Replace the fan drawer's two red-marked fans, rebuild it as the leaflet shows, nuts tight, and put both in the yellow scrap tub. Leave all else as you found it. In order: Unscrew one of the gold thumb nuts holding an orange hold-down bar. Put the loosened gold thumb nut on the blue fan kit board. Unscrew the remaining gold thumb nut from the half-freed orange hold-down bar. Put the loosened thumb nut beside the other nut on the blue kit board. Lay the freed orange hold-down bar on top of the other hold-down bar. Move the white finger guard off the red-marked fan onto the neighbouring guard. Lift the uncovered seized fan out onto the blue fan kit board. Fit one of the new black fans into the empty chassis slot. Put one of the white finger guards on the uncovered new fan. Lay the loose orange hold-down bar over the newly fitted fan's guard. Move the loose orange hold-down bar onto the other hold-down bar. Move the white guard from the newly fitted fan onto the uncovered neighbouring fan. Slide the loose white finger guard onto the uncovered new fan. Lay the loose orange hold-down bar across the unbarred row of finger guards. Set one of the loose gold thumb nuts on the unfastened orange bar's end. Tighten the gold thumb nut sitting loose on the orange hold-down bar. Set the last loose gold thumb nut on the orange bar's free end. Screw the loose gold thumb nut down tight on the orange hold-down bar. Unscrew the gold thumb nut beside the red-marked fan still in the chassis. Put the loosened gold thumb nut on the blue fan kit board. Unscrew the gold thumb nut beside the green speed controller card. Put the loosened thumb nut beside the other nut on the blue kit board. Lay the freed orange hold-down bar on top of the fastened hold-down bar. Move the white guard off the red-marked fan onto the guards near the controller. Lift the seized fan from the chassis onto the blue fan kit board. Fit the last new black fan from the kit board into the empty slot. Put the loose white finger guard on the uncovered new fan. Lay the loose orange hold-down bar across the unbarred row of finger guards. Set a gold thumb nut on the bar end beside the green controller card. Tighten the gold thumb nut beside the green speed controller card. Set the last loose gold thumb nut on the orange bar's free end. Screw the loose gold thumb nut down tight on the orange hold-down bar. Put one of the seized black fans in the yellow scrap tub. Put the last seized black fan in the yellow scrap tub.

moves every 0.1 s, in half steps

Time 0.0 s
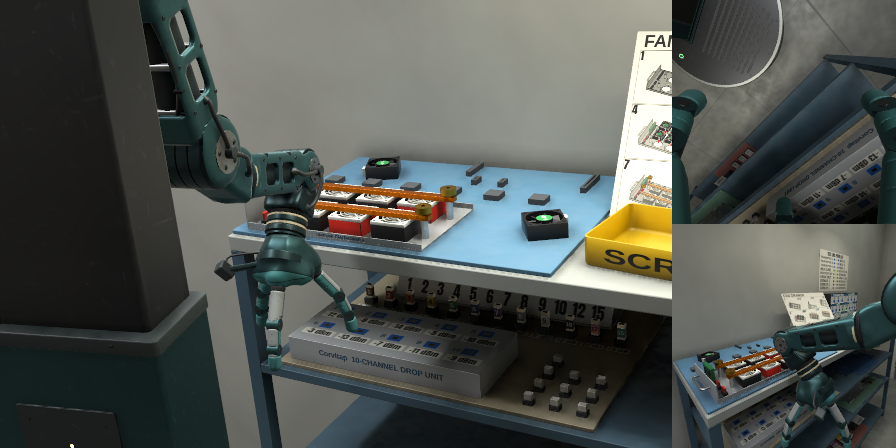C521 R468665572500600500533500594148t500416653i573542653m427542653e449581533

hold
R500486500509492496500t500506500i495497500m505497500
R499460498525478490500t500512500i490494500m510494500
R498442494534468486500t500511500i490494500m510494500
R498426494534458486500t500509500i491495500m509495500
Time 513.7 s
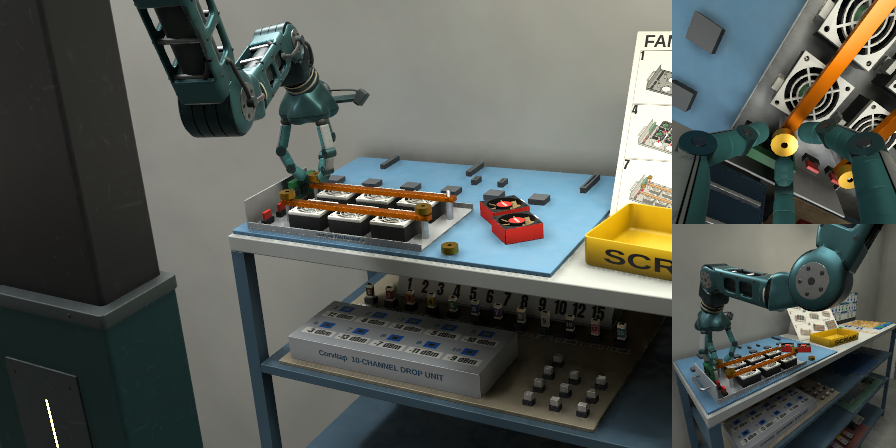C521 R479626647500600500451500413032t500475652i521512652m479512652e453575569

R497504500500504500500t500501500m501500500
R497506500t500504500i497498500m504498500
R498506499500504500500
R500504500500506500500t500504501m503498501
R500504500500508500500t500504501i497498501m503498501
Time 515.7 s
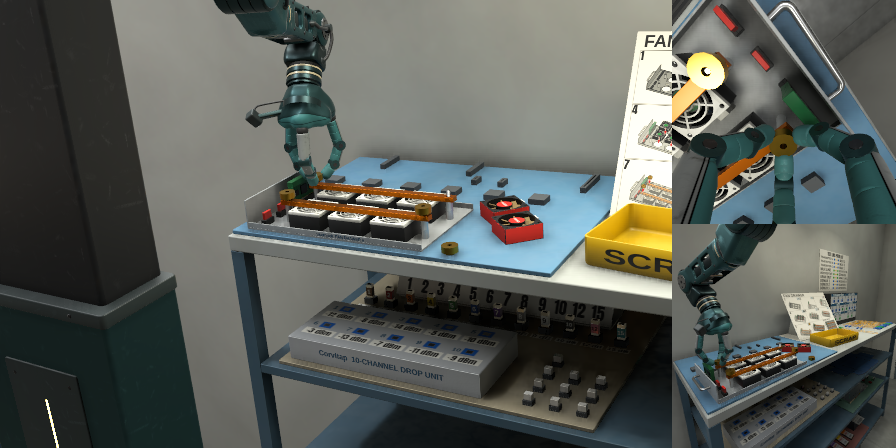C521 R479627647503600506533493594019t500481653i516509652m485509652e464540604

R499498502499622507500i487491492m514490491
R499500502494622508500i487491492m514490491
R499498502494610508500i487491492m514490491
R499498502496596507500i487491493m514490492
R499498502499588504500i487491493m514489492
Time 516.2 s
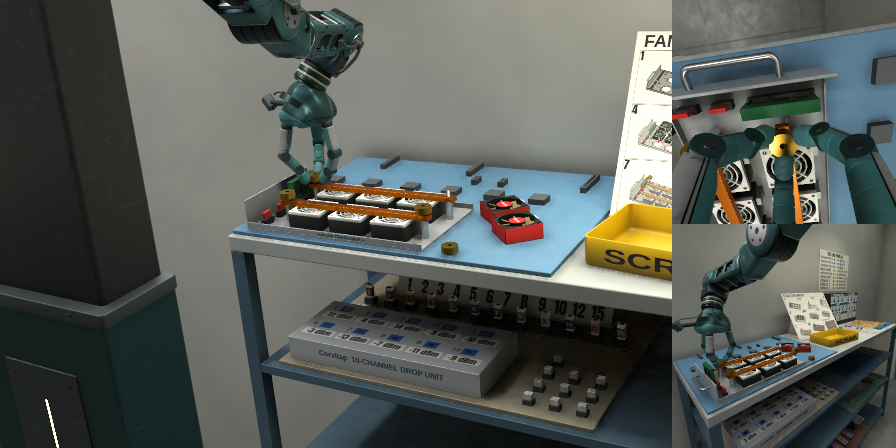C521 R479627647500600500597500525019t500482652i516509652m485509652e470550595

R499498502499600502500t500510496i492494496m509492495
R499498502500614500500i492494496m509492495
R499498502500622500500t500512495i490493495m511491494
R499498502500624500500t500514494i489492494m513490492
R499500502501624498500t500515493i487491492m514489491
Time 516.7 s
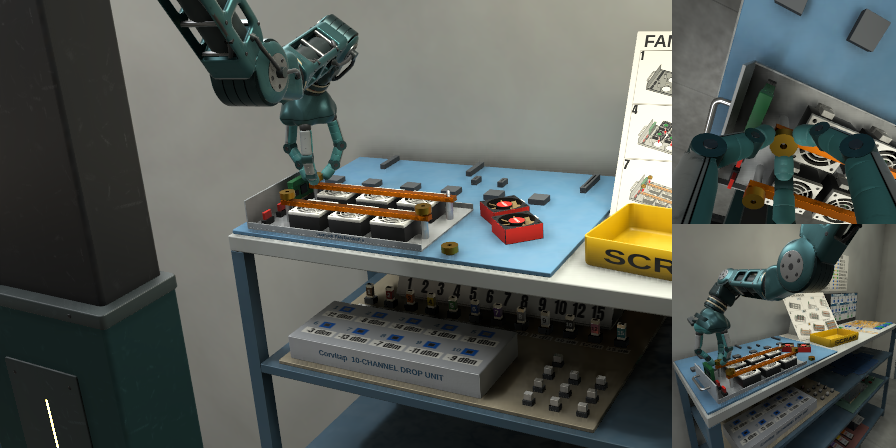C521 R479627647500600499570499428019t500482653i516509652m485509652e464568577

R499498502501624498500i487490492m514488491
R499498502501618498500i487490492m514488491
R499498502501612498500t500514493i487490492m514488491
R500498503503576500500i487490492m513488491
R500498503503532500500i487490492m513488491
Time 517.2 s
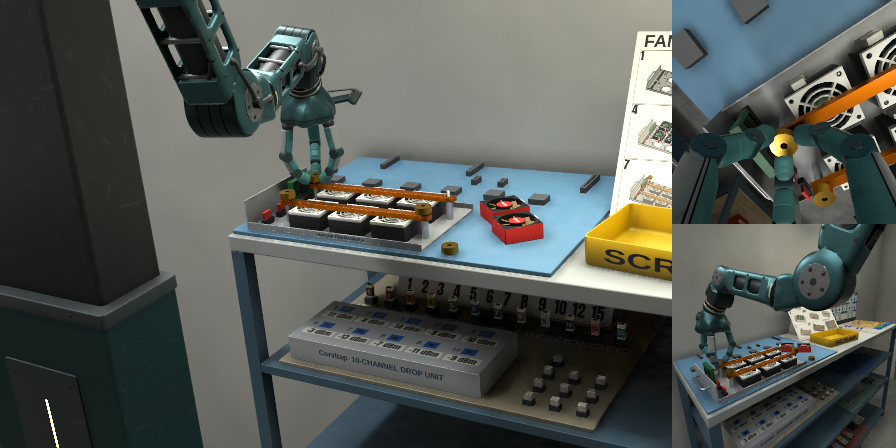C521 R479628647499600501489500401019t500482652i516509652m485509652e455575567

Ri487490492m513488491
R500498503498500499500i487490493m513488492
Ri487490493m513488492
Ri487490493m513488492
Rt500512494i489491494m511490493
R500498503500498500500t500505498i495496498m505496498
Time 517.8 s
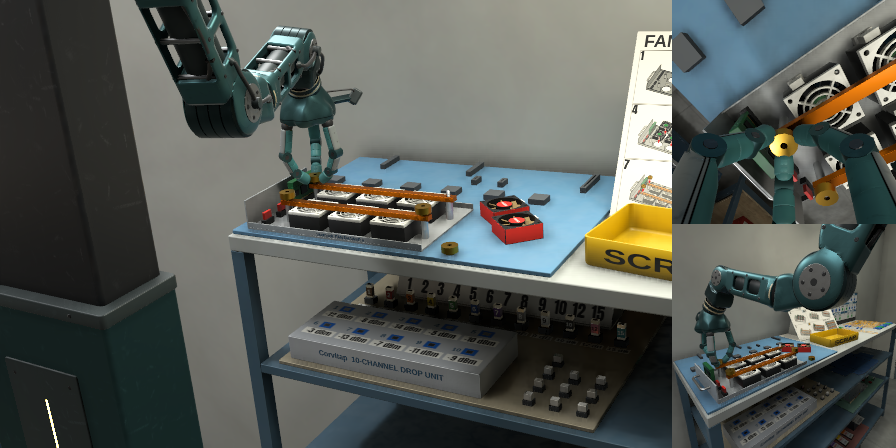C521 R479628647500600500488500401019t500482652i516509652m485509652e455575567

R500496503500496500500t500499500i501500500m499500500
R500494503500492500500t500499500
R500492503500488500500t500498500i501501500m499501500
R500492500497456500500i501501499m499501499
R501492498497416500500t500495500i503502499m497502499
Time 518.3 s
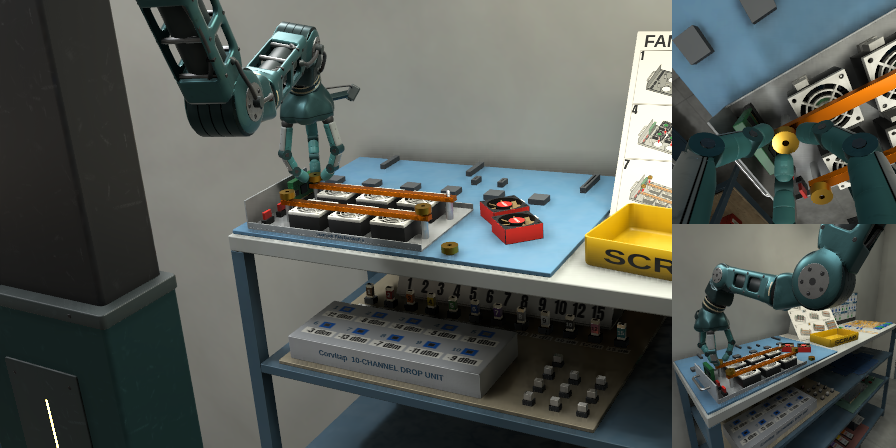C521 R479626647500600500503500400025t500480653i519511653m483510653e456575568

R501494498500390500500i504502500m496502500
R502498501502386501500i502501500
R502500501502384501500
R502500501500384500500m499501500
R500500500500386500500
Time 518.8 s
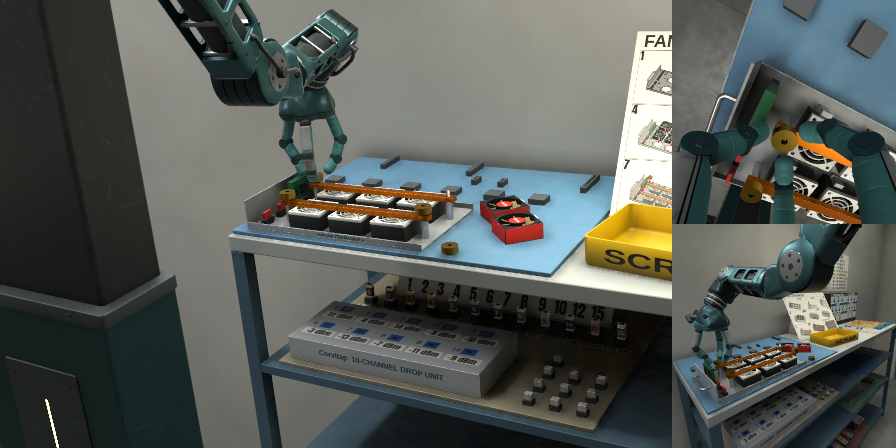C521 R479625647500600500581500442032t500475653i522512652m479512652e465566579

R499498502499386502500
R499498502499392502500
R502498501500398500500
R500500500501400498500
R498500499505394497500
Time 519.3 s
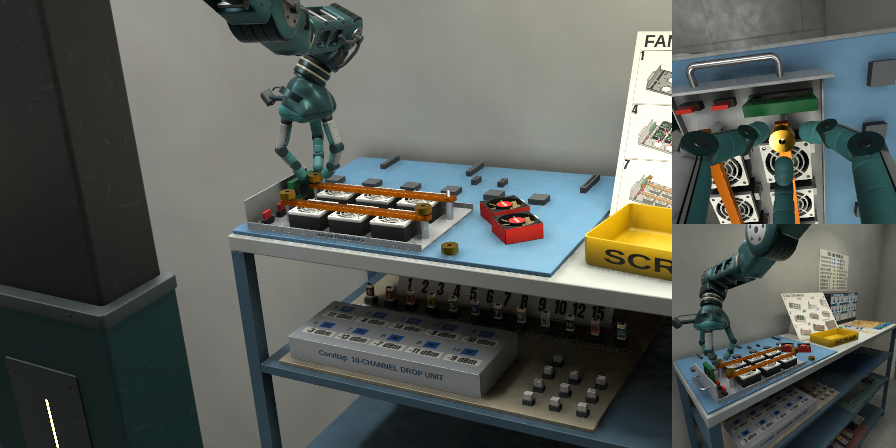C521 R479625648501600501590499543033t500475653i521512652m479512652e470547597

R497500497507388495500
R497500497505384494500
R497498500502386494500
R498500499498386496500
R498500499494386498500
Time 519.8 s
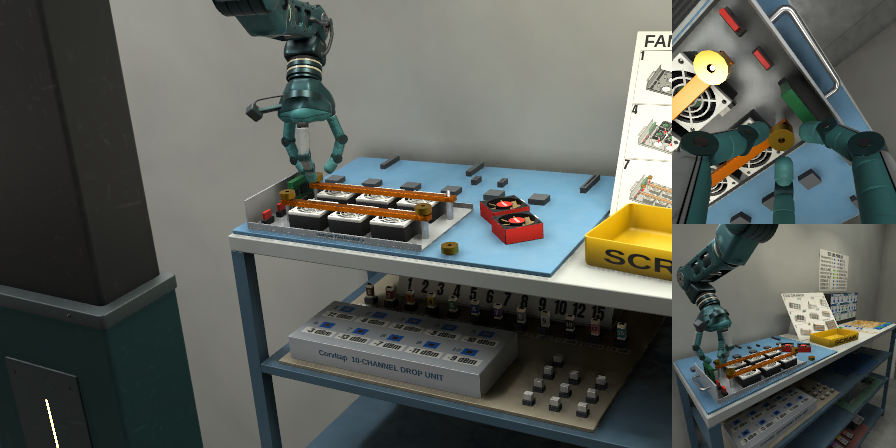C521 R479625648501600506510494599033t500475653i521512652m479512652e463541603

R500500500491384498500
R500500500491386498500
R498502499494390498500
R498502499498394499500
R500500497500392500500
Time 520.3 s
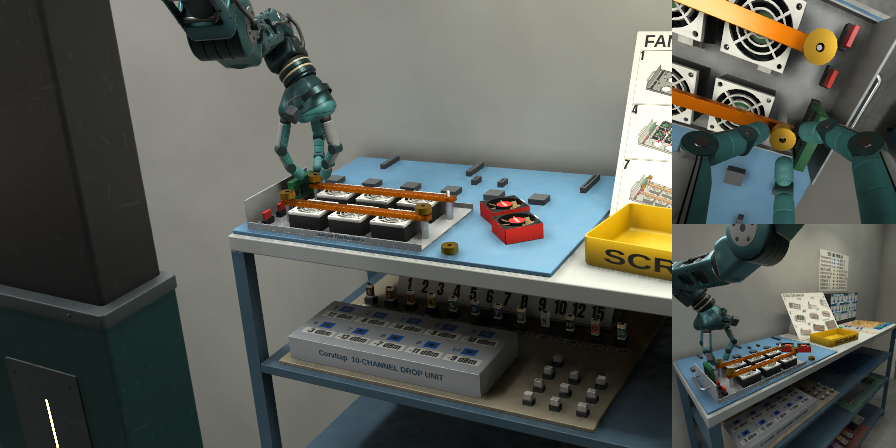C521 R479625648499600500421499561033t500475653i521512652m479512652e454556594

R500500497500388500500
R500500497501384498500
R500500500501384498500
R501500498500386500500
R501500498502386501500
